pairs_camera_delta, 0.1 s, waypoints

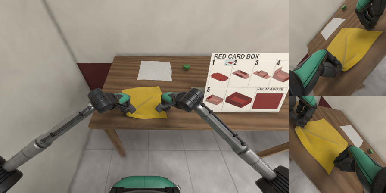R 106 66 565, 1 65 76, -31 -72 62, 0, tips 15 46 124, 22 52 126, 4 48 124, -12 49 121, -28 51 110. L -96 71 561, 1 66 75, -32 72 -62, 0, tips 16 -39 125, 22 -51 126, 4 -46 125, -13 -47 122, -28 -49 109. Base. Head 0 42. Camera 1305, 0 -66 -75

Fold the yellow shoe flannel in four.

R: position x=-1 y=-14 z=-2 rotation rx=+0.2 ry=-0.3 rz=+0.1 thumb thumb_x=+3 thumb_y=+22 thumb_z=-11 index index_x=-2 index_y=-15 index_z=-6 middle middle_x=+0 middle_y=-4 middle_z=-2 ring ring_x=+0 ring_y=+2 ring_z=+0 little little_x=+0 little_y=+2 little_z=+0 | L: position x=+0 y=-13 z=-4 rotation rx=-0.1 ry=+0.0 rz=+0.2 grip=+1 thumb thumb_x=+5 thumb_y=-40 thumb_z=-22 index index_x=-4 index_y=+24 index_z=-13 middle middle_x=+1 middle_y=+10 middle_z=-6 ring ring_x=+0 ring_y=-1 ring_z=+0 little little_x=+0 little_y=-1 little_z=+0 | base forward=+0 left=+0 turn_left=+0.0 | head pan=-0.1 tilt=+0.0
